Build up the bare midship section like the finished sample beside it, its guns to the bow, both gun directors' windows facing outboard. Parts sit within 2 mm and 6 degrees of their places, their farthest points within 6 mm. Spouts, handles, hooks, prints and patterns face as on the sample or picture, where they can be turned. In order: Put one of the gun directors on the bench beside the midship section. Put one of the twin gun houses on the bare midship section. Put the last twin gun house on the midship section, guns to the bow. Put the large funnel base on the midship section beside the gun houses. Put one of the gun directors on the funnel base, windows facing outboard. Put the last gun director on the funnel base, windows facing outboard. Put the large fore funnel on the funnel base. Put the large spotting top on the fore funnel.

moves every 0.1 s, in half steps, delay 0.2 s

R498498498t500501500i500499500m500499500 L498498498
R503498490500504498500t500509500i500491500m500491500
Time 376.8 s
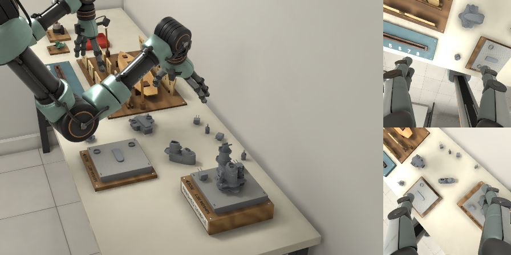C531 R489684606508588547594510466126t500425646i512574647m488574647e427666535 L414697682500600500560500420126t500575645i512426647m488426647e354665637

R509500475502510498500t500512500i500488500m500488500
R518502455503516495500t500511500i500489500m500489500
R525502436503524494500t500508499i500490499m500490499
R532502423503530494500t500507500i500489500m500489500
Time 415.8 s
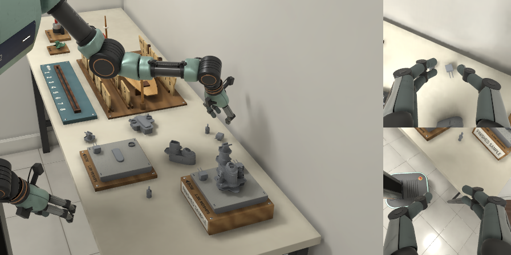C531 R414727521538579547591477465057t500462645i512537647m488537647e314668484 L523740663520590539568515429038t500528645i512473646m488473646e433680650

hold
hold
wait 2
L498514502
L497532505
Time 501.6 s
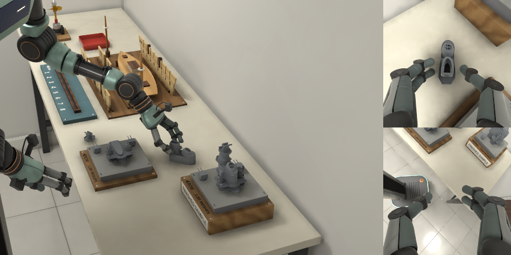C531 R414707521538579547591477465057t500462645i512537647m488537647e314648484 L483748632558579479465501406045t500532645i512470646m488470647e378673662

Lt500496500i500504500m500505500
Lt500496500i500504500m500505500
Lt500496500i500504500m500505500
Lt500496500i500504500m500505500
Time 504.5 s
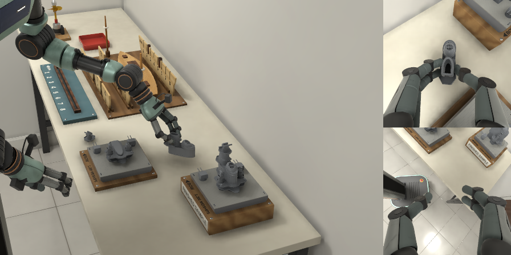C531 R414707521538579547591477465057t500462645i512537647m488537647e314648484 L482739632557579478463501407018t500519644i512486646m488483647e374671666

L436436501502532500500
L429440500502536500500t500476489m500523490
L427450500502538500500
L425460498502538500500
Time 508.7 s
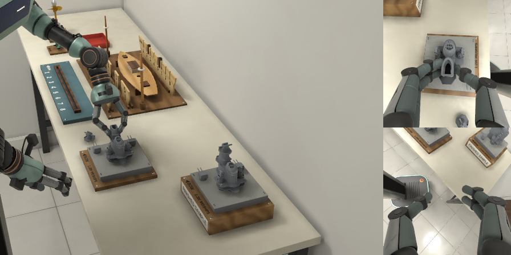C531 R414707522538579547591477465057t500462645i512537647m488537647e314648484 L437733631527582450408506461030t500527644i512481645m488479645e356652690

Lt500500501i500490501m500493501
Lt500497502i500493502m500496502
Lt500496501
Lt500497501
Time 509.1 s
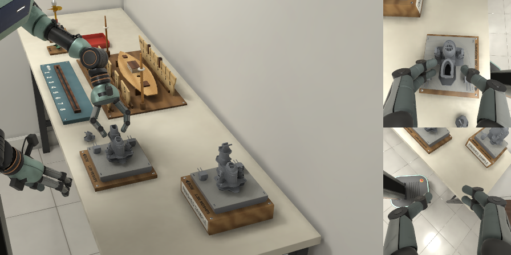C531 R414707521538579547591477465057t500462645i512537647m488537647e314648484 L437733630527582450408506460046t500534645i512471645m488470645e356652690

hold
hold
hold
L500482500t500505500i500496500m500495500
L500462502t500513500i500488500m500487500
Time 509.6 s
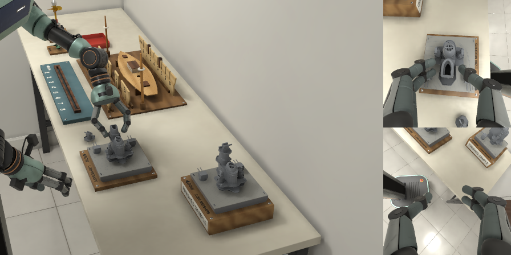C531 R414707521538579547591477465057t500462645i512537647m488537647e314648484 L437733630527582450408506460043t500531646i512470646m488470646e356652690

L497450505502504500500
L495448507500508498500
L488464514500516498500
L481480523500526498500
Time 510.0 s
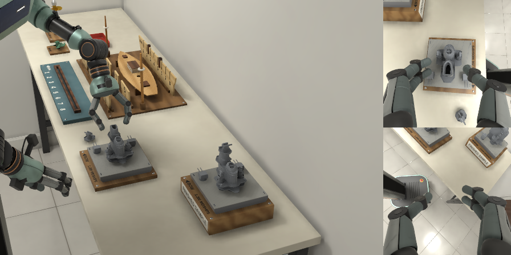C531 R414707521538579547591477465057t500462645i512537647m488537647e314648484 L437724631526582450407507463066t500542646i512460646m488459646e359645700

L478492527500532498500
L476498532499536496500
L476502532497536496500
L472504532498536498500
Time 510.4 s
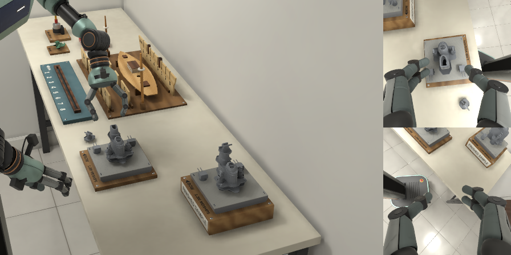C531 R414707522538579547591477465057t500462645i512537647m488537647e314648484 L432721637516582445402509485068t500543645i512458646m488458646e370632712

L474506530500536498500
L474510530499536496500
L474512530497536496500
L474512530497536496500
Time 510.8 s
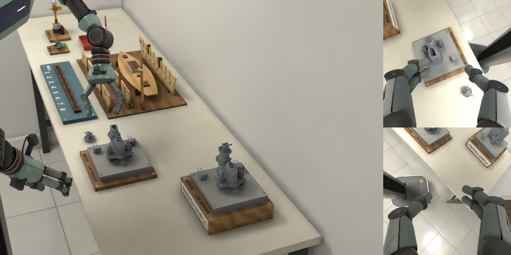C531 R414707522538579547591477465057t500462645i512537647m488537647e314648484 L426723644502581441401511512068t500543645i512458646m488458646e377625716

L474514530498536498500
L474516530498538498500
L474516530497536496500
L474520530498536498500
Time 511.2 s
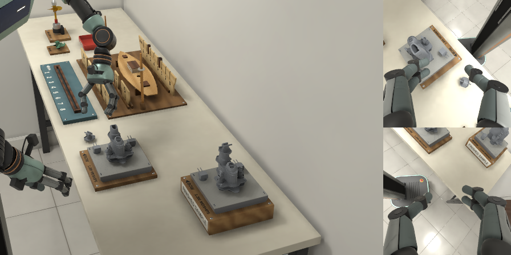C531 R414707522538579547591477465057t500462645i512537647m488537647e314648484 L420726650487580441408513538068t500543645i512458646m488458646e378626716

L474524530498536498500
L476526530500536498500
L476530528500534498500
L479532523498528498500
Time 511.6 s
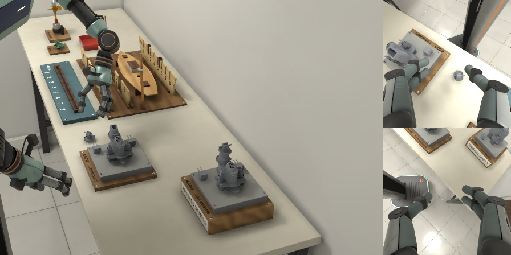C531 R414707522538579547591477465057t500462645i512537647m488537647e314648484 L414731657473579445422516561068t500543645i512458646m488458646e375632713

L486536514500518500500
L495538507500510500500
L498532502
L498526500
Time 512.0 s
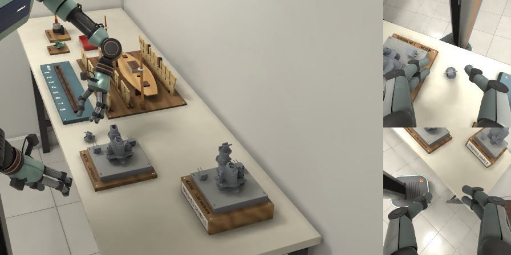C531 R414707522538579547591477465057t500462645i512537647m488537647e314648484 L411739661466579449432517571068t500543645i512458646m488458646e372642706

hold
L500504500
hold
hold
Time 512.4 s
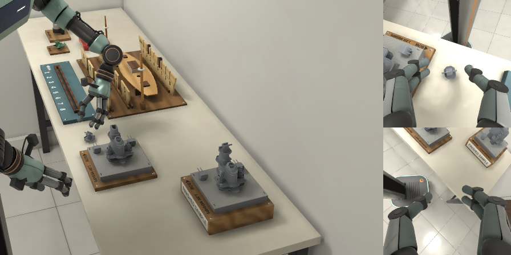C531 R414707522538579547591477465057t500462645i512537647m488537647e314648484 L411743661465579449432517572068t500543645i512458646m488458646e372646703

L500514498t500496500i500504500m500504500
L498532498t500495500i500505500m500505500
L498548498t500495500
L498552500t500495500i500505500m500505500
L500542500t500495500i500505500m500505500
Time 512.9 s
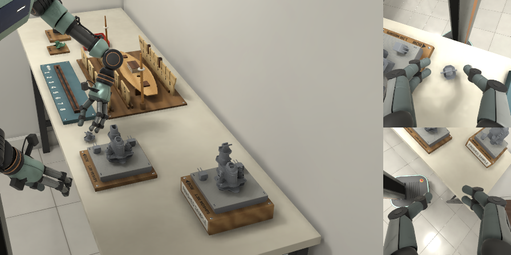C531 R414707522538579547591477465057t500462645i512537647m488537647e314648484 L411749661465579449432517572060t500539646i512462646m488462646e371651698

L500528500t500497500i500502500m500502500
L500514500t500489498i500508499m500508499
Lt500497499i500502500m500502500
Lt500491498i500507499m500507499
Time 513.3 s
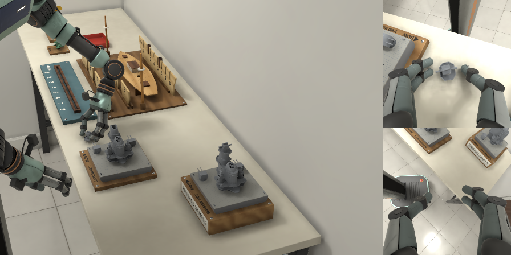C531 R414707521538579547591477465057t500462645i512537647m488537647e314648484 L411756661465579449432517572051t500534645i512466646m488466646e373657692

Lt500504501i500498501m500499501
Lt500493501m500509501
Lt500492501m500510501
Lm500511500
Lm500508500
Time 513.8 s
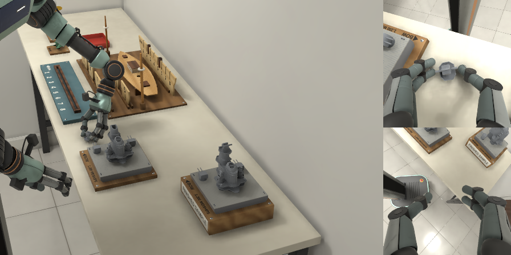C531 R414707522538579547591477465057t500462645i512537647m488537647e314648484 L411756661465579449432517572042t500528645i512468647m488472647e373656692

Lt500497500m500506499
Lt500496500m500510499
Lt500494500m500513497
Lt500492500m500514497
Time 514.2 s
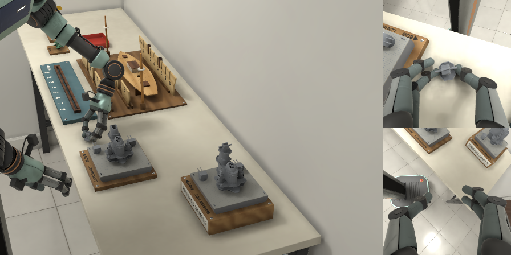C531 R414707521538579547591477465057t500462645i512537647m488537647e314648484 L411756661466579449432517572033t500523646i512467647m488478647e373656692

Lt500490498m500516495
Lt500488497m500517494
Lt500487495m500516494
hold
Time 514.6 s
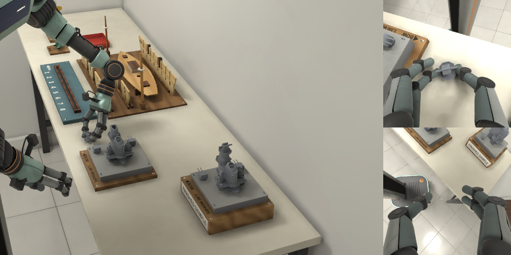C531 R414707521538579547591477465057t500462645i512537647m488537647e314648484 L411756661465579449432517572032t500522647i512467647m488480648e373656693

hold
L500486498
L500470498
L500464500
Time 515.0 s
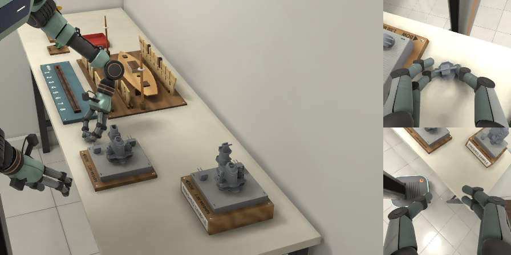C531 R414707522538579547591477465057t500462645i512537647m488537647e314648484 L411756661466579449432517572031t500521646i512467647m488479648e372656693

L498466500
L498480500
hold
L500498500
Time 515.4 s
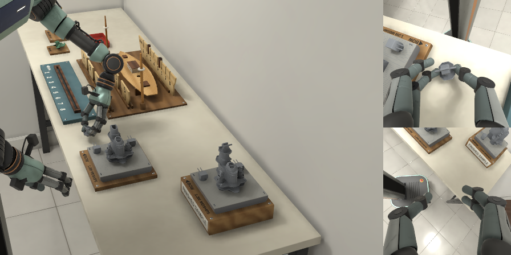C531 R414707522538579547591477465057t500462645i512537647m488537647e314648484 L411749661465579449432517572030t500520646i512467647m488479648e371652698

hold
L500496498
L505482493502494500500
L512464488502486498500
L519444477504478497500
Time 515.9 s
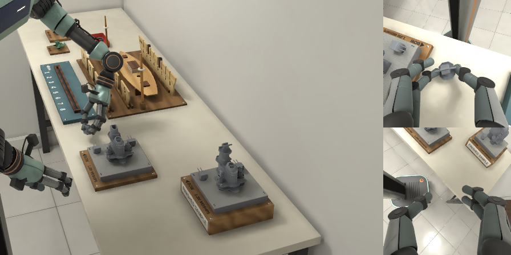C531 R414707522538579547591477465057t500462645i512537647m488537647e314648484 L411748660466579449432517571030t500520646i512467647m488479648e371650699

L526428468506470497500
L531424461506466497500
L532430457504464497500
L532438457504462497500
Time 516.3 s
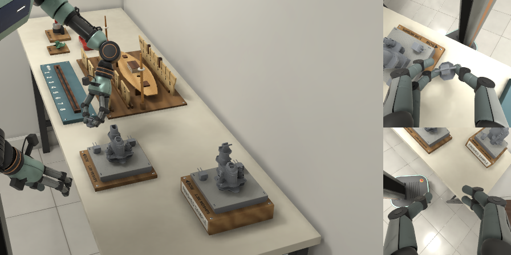C531 R414707522538579547591477465057t500462645i512537647m488537647e314648484 L416735655477582447420516558030t500520646i512467647m488479648e373636710

L534442457506462499500
L534448455506460499500
L532456455504462499500
L532464455504462499500
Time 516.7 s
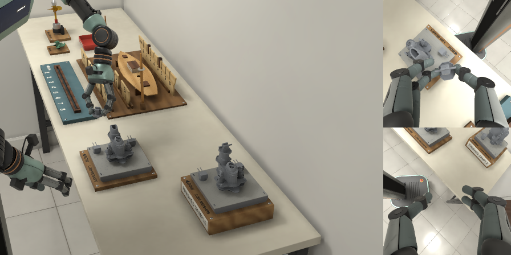C531 R414707522538579547591477465057t500462645i512537647m488537647e314648484 L424722645494584447407515535030t500520646i512467647m488479648e381623718

L534472457506462499500
L534480457506460499500
L533492459506462501500
L526508468506472501500
